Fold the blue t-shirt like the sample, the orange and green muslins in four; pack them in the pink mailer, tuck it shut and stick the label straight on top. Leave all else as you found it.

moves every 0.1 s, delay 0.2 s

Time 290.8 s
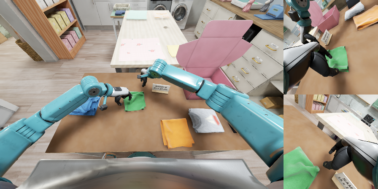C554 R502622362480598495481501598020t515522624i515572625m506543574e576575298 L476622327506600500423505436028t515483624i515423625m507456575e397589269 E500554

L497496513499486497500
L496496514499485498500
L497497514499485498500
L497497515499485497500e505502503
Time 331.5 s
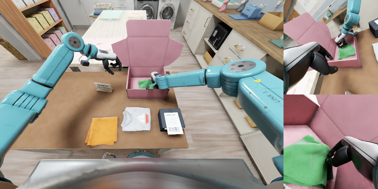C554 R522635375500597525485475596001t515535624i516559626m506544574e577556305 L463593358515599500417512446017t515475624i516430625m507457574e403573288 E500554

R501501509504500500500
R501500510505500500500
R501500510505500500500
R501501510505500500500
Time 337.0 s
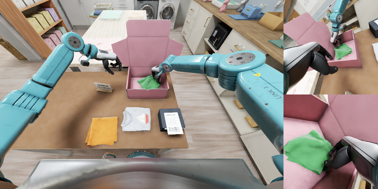C554 R527634380508600500452504588014t515527624i515567625m506544574e572552306 L463593358515599500417512446017t515475624i516430625m507457574e403573288 E500554

hold
hold
hold
R500500500
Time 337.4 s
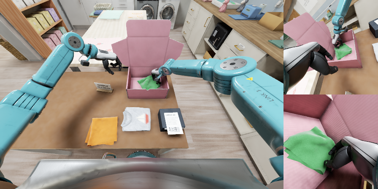C554 R527637380508600500452504588014t515527624i515567625m506544574e571554306 L463593358515599500417512446017t515475624i516430625m507457574e403573288 E500554

hold
R500503500
R501506500
R501506500
R500505500
R500504500
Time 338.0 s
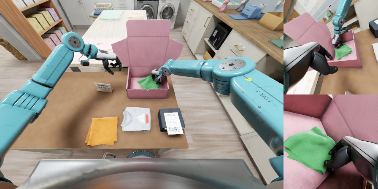C554 R528638380508600500452504588014t515527624i515567625m506544574e571556306 L463593358515599500417512446017t515475624i516430625m507457574e403573288 E500554

hold
hold
Rt501500500
Ri500502500
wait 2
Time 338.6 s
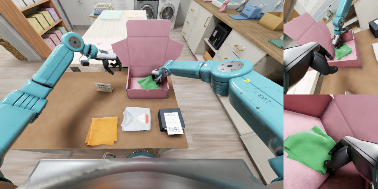C554 R528639380508600500452504588014t515526624i515567625m506544574e571556306 L463593358515599500417512446017t515475624i516430625m507457574e403573289 E500554

hold
Ri499502501
R500503498500501500500t501501500
R500502496500503500500t500505499i500497500m500500499
R500503494500505500500t501509498i501494498m500500497
R500503493499506500500t501506499i501495499
R500502492500507500500t501502500i501498500m500500497
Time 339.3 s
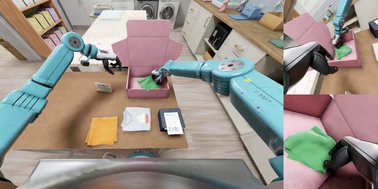C554 R527639379508600501455503589012t515529624i515567625m506544574e571554306 L463593358515599500417512446017t515475624i516430625m507457574e403573288 E500554

R499502491500508500500t501498501i500501501m500500497
R499502490500508500500
R499503490500508500500t500498501m500500499
R499503491500508500500m500500501
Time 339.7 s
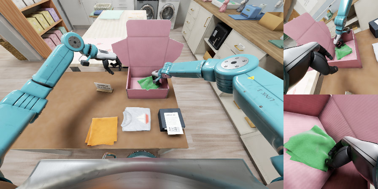C554 R527639376508600500464503593007t515532623i516564625m506544570e573552306 L463593358515599500417512446017t515475624i516430625m507457574e403573288 E500554

R498503491500509500500
R498503491500509500500m500500502
R497503491500508500500
R497503491500508500500m500500502
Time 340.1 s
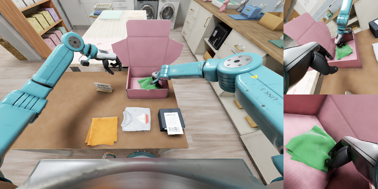C554 R526639373508600500476502597007t514532624i516565625m506544570e574552306 L463593358515599500417512446017t515475624i516430625m507457574e403573288 E500554

R497503491500508500500
R497503491500508500500
R497503492500507500500
R497503494500505500500
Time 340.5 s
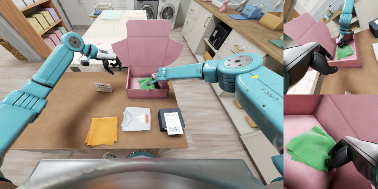C554 R525639370508600500488501599007t514533624i516565625m506544572e573552306 L463593358515599500417512446017t515475624i516430625m507457574e403573288 E500554

R498503496500503500500
R499503497m500500501
hold
hold
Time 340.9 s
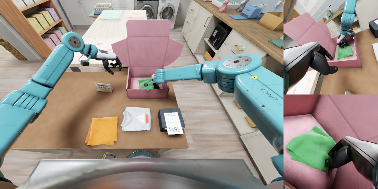C554 R525639368507600500493501600007t514533624i516565625m506544572e573552306 L463593358515599500417512446017t515475624i516430625m507457574e403573288 E500554

hold
R500498499t501497501i499500500 L500500500499499500500
R499492499t501495501i499502500m500500501 L499501499499497500500
R499484500500501501500t501493501i500504500 L498502498499494500500
R498476500500501502500t500494500i500504500 L497502497499492500500
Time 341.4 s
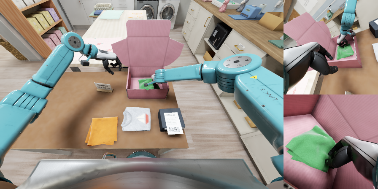C554 R525638368508600500493501600008t515531624i515565625m506543573e574551306 L463593358515599500418512445017t515475624i516430625m507457574e403573288 E500554

R497469500500500503500 L497502495499490499500
R496464500501499504500e511476500 L497503493499488500500
R494460498501498505500 L497504491499488500500
R492459496501498505500 L497504489500488500500
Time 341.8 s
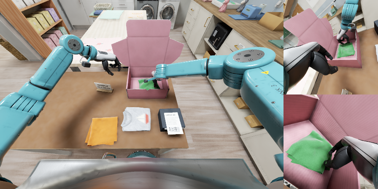C554 R523625368503600501493500600017t515525624i515569625m507544574e578544306 L462594356515599500427511433017t515475624i516430625m507457574e400575285 E500554

R491461495502498505500 L497504489500488500500
R490465495502497505500 L497504488500488500500
R489473494502497504500e505485498 L497505488500488499500
R487482493502497504500e501489499 L498504488500489499500
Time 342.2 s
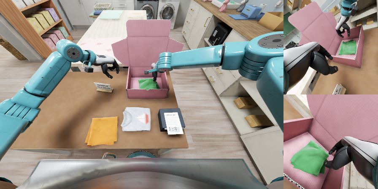C554 R520610366497600503491497600017t515525624i515569625m507544574e583535305 L461596352515599503438511422017t515475624i516430625m507457574e396577280 E500554

R486490491501498503500 L498504488500490500500
R485495489501498503500 L499504488500490500500
R483499484502498502500 L499505488500490499500
R482499481502498502500 L499505488500490499500
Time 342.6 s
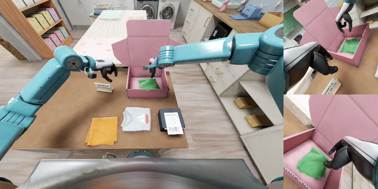C554 R514604363491600505487494599017t515525624i515569625m507544574e583533305 L460597347515599505452512413017t515475624i516430625m507457574e393580275 E500554

R479499477501498502500 L499505488500491500500
R477499474501497502500 L499505488500491500500
R476500471502497502500e489500503 L499505487499491499500
R476500469501498502500 L500505487499491499500
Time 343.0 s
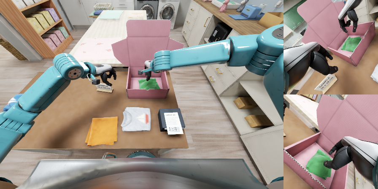C554 R504603353488599508484491598017t515525624i515569625m507544574e581534306 L459600341515599508467513407017t515475624i516430625m507457574e392582271 E500554

R476500469501498501500 L500504488500493500500
R478500473501498501500 L500504490500494500500
R483500479 L500503492500495499500
R488500485500499500500 L500502494500497499500
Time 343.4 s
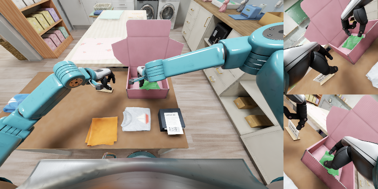C554 R496603342486599509481488598017t515525624i515569625m507544574e576534307 L459601337515598509476513404017t515475624i516430625m507457574e392584268 E500554

R494500492 L500501497500498500500
R498500497
hold
hold
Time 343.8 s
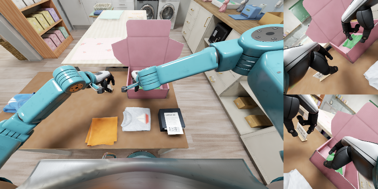C554 R491603336485598509480488597017t515525624i515569625m507544574e573535307 L459602335515598510481513403017t515475624i516430625m507457574e392585267 E500554

hold
B497502500
B490510500
B479520500
B469529500
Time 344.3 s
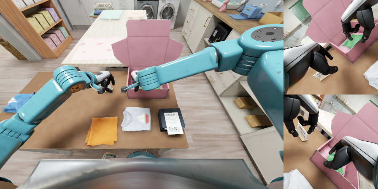C554 R491603336485598509480488597017t515525624i515569625m507544574e572535306 L459602335515598510481513403017t515475624i516430625m507457574e390585265 E500554

R498499498 B462535500
B459538500
B459538500
B463535500
